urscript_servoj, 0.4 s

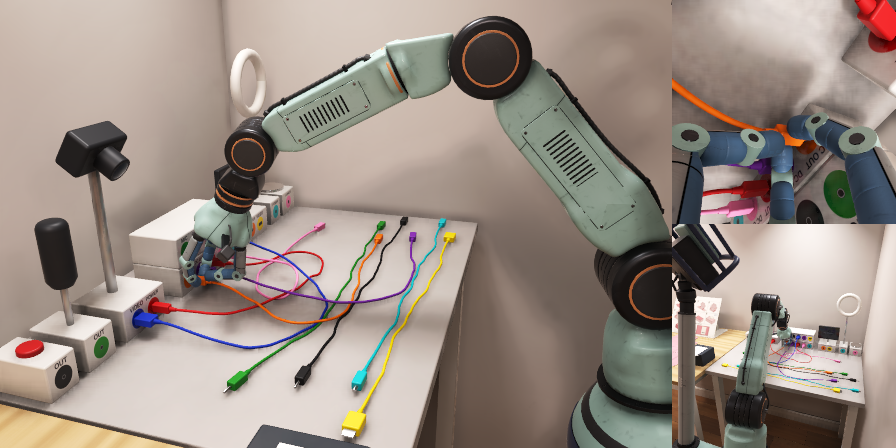R joints -9 20 84 -9 38 13, 644 77 31, 43 0 -90, 90 1 43, 6, tips 0 -8 132, 13 4 146, -11 4 146. Torso joints 51. Base. Camera 150 843 446, 30 -89 -35, -95 -32 -2
servoj([-0.1529, 0.3427, 1.4685, -0.1593, 0.6562, 0.2303])
rq_move(244)
set_thumb([0.000, -0.008, 0.132])
set_index([0.013, 0.004, 0.146])
set_middle([-0.011, 0.004, 0.146])
set_torso([0.051])
set_base([0.000, 0.000, 0.0000])

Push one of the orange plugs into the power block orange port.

servoj([-0.1507, 0.3584, 1.4404, -0.1559, 0.6635, 0.2252])
rq_move(255)
set_thumb([0.000, -0.004, 0.130])
set_index([-0.004, -0.002, 0.135])
set_middle([0.002, 0.000, 0.138])
set_base([0.000, 0.000, -0.0002])
